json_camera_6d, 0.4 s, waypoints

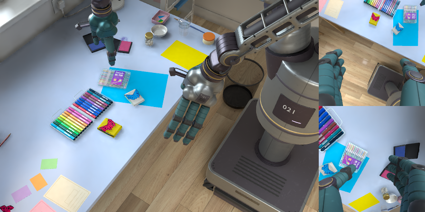R -246 -270 1653, -3 56 83, -34 -79 51, 117, tips 0 -74 232, 37 71 235, 0 72 235, -37 71 235. L 83 12 1283, -35 51 79, 15 -80 58, 202, tips 0 120 232, 37 -117 234, 0 -117 234, -37 -117 234. Camera 2005, 1 -61 -79
{"right": {"position": [-0.246, -0.270, 1.653], "rotation": [-0.940, 0.266, -0.212, -0.339, -0.788, 0.514], "gripper": 0.117, "thumb": [0.000, -0.074, 0.232], "index": [0.037, 0.071, 0.235], "middle": [0.000, 0.072, 0.235], "ring": [-0.037, 0.071, 0.235]}, "left": {"position": [0.083, 0.012, 1.283], "rotation": [-0.924, -0.325, -0.202, 0.153, -0.798, 0.583], "gripper": 0.202, "thumb": [0.000, 0.120, 0.232], "index": [0.037, -0.117, 0.234], "middle": [0.000, -0.117, 0.234], "ring": [-0.037, -0.117, 0.234]}}

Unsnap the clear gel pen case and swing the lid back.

{"right": {"position": [-0.226, -0.210, 1.632], "rotation": [-0.996, -0.071, 0.047, 0.085, -0.796, 0.599], "gripper": 0.118, "thumb": [0.000, -0.074, 0.232], "index": [0.037, 0.072, 0.235], "middle": [0.000, 0.072, 0.235], "ring": [-0.037, 0.072, 0.235]}, "left": {"position": [0.040, -0.040, 1.349], "rotation": [-0.737, -0.667, -0.109, 0.557, -0.691, 0.461], "gripper": 0.202, "thumb": [0.000, 0.120, 0.232], "index": [0.037, -0.117, 0.234], "middle": [0.000, -0.117, 0.234], "ring": [-0.037, -0.117, 0.234]}}
